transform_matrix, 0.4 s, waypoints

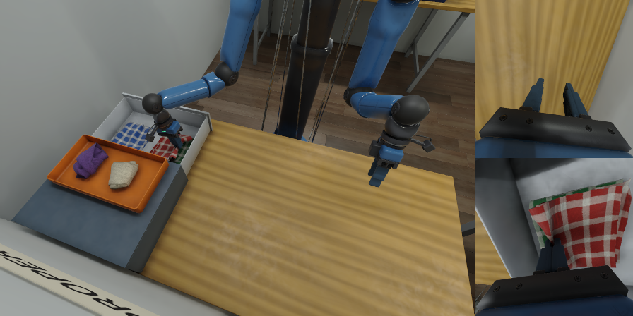R 456 -419 73, 5 21 -98, 3 -98 -21, 5. L 456 314 231, 39 4 -92, 92 -5 38, 40. Base. Camera 909 60 885, -49 -22 -84, -35 94 -4
right matrix: 0.999 0.026 0.047 0.456 0.016 -0.977 0.212 -0.419 0.052 -0.211 -0.976 0.073; gripper: 0.005
left matrix: 0.027 0.922 0.387 0.456 0.998 -0.047 0.042 0.314 0.057 0.385 -0.921 0.231; gripper: 0.040
base: 0.000 0.000 0.000

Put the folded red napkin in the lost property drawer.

right matrix: 0.999 0.025 0.047 0.456 0.015 -0.977 0.212 -0.413 0.051 -0.211 -0.976 0.058; gripper: 0.004
